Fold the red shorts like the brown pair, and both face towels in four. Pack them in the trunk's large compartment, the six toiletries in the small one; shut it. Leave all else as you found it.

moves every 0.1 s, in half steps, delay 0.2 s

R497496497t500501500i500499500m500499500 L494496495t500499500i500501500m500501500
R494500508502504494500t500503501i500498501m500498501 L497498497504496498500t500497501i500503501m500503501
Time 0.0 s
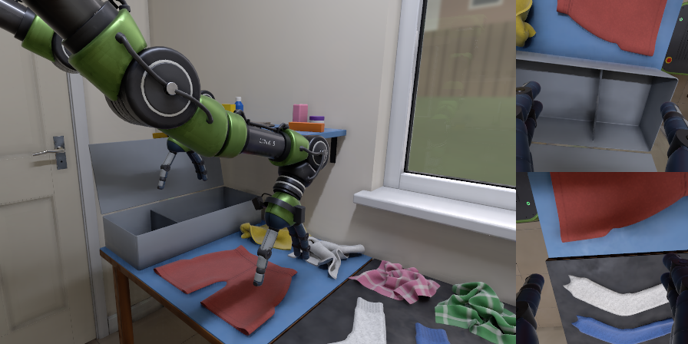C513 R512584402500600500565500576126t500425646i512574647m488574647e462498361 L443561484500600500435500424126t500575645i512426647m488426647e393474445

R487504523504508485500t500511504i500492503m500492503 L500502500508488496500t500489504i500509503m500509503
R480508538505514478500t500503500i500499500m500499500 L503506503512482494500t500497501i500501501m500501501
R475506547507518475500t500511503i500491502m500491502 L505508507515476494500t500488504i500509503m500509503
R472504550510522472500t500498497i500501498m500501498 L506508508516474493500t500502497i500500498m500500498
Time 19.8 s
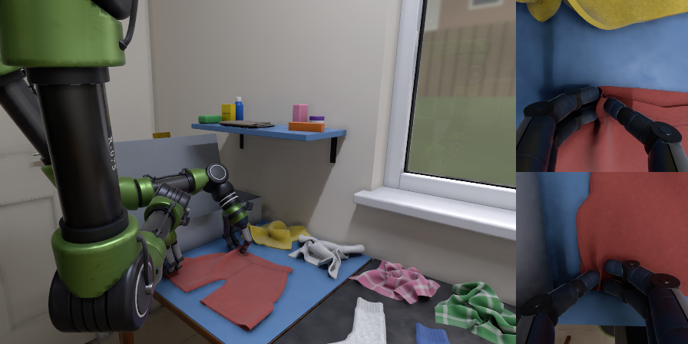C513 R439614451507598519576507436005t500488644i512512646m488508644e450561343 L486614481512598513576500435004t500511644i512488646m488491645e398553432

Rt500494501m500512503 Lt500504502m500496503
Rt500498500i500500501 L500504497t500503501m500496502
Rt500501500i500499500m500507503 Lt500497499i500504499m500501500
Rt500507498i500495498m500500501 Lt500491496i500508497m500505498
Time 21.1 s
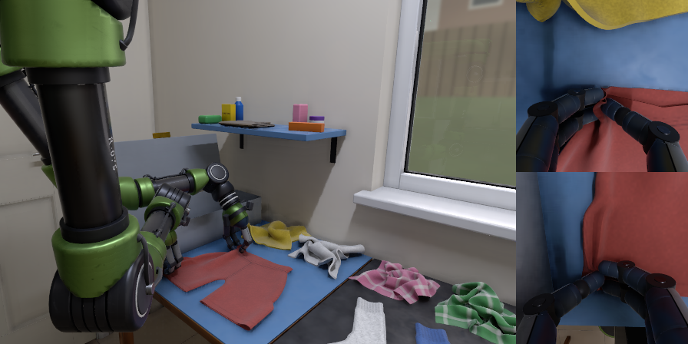C513 R439614451507598519576507436000t500494641i512505643m488506643e450561343 L486614481512598513575500434000t500507642i512493644m488492644e398553432

Rt500513494i500491496m500489496 Lt500481489i500515493m500516493
Rt500517490i500487493m500485493 Lt500478487i500517491m500518491
Rt500519489i500485493m500483493 Lt500477486i500518491m500519491
Rt500520488i500485492m500482492 L498504499
hold
R498504499i500486493
hold
Rt500518489i500487493m500482491 L498506499
hold
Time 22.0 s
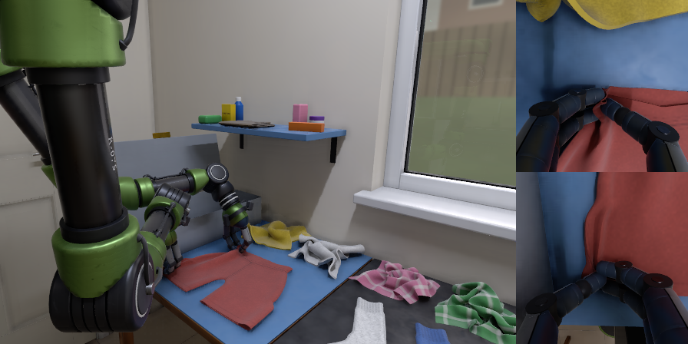C513 R439614451507598519576507436000t500497640i512502642m488506644e450561343 L486614481512598513575500434000t500506642i512494644m488493644e398553432

Ri500486493
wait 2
Rt500517490m500484492
Rm500484492
hold
R500502497m500484492
R501496496 L500500497
R502488494 L501492496502500501500
R503478493502500501500t500517490 L502484494503498503500
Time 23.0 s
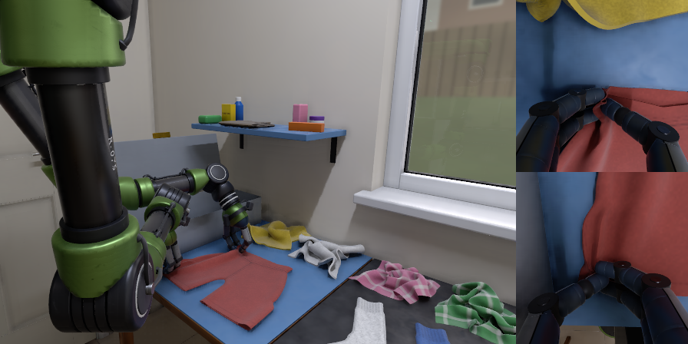C513 R439614451507598519576507436000t500499640i512501643m488502643e450561343 L486614481512598513576500434000t500506642i512494644m488493644e398553432

R505468491i500486492 L505476494506498502500
R507462488503498503500i500485492m500484491 L505470491506498502500t500483490i500513493m500514493
R507462488 L505466491506498502500t500488494i500509496m500510496
R507462488503498503500t500517489 L505466491t500492497i500506498m500506498
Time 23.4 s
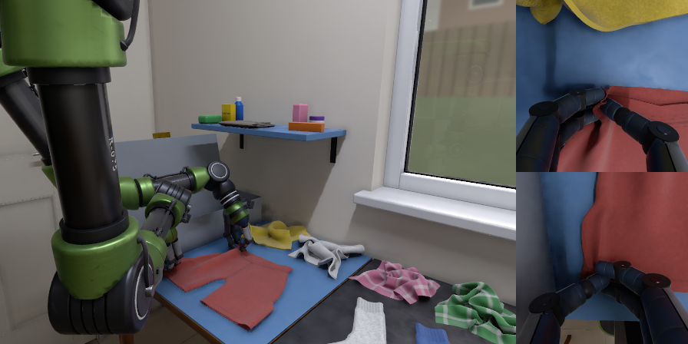C513 R440611451507598520576508436000t500499640i512501643m488502643e451562342 L486612480510598515576502435000t500506642i512494644m488493644e398553431

R506466489 L505470491505500504500
R505472491 L504478495
L503486497m500508497
Lt500491496
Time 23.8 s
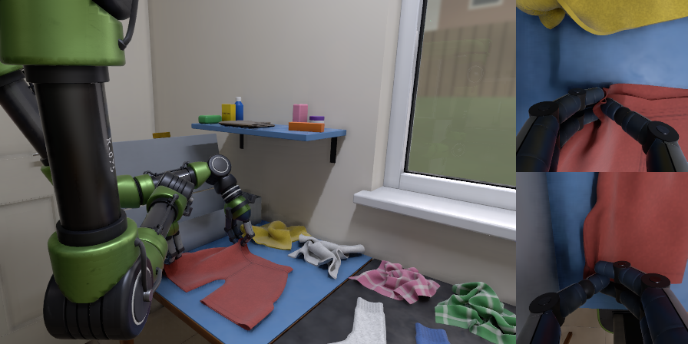C513 R441605449505598521577510437000t500500640i512501643m488502643e451562340 L487607479509598517576505435000t500507643i512493645m488493645e399553430

L500496497
Li500507497
hold
hold
R505490494503500503500 L500492497
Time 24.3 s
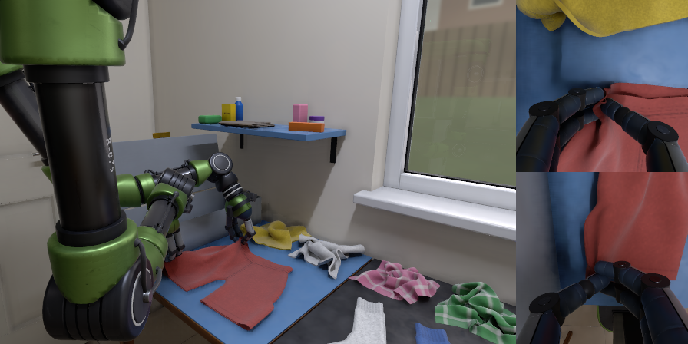C513 R441604448505598521577510437000t500500640i512501643m488502643e451562340 L488606479508598518576505435000t500507643i512493645m488493645e399553430

R513476487505498507500 L502484494
R522462476510498510500 L506474489
R527454470511498512500 L509470486
R532452467513498513500 L514468483500498500500
R535452464513496513500 L515468481
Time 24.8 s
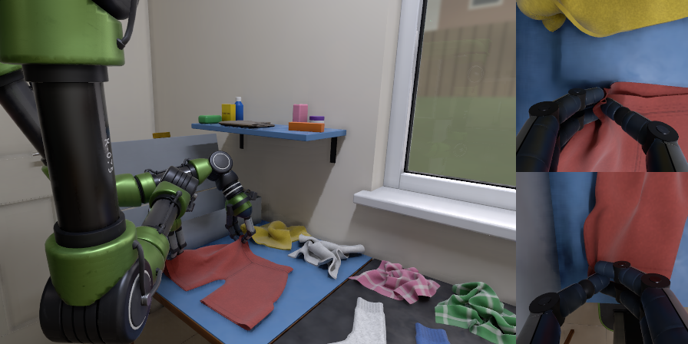C513 R443600447501597524577514438000t500500640i512501643m488502643e451562336 L488604478508598518576505435000t500507643i512493645m488493645e399553430

R538454459514496511500 L518470481
R542456457514496511500 L520472478
R545458454512496510500 L524474473503500500500
R547460451511498509500 L528476469506498502500
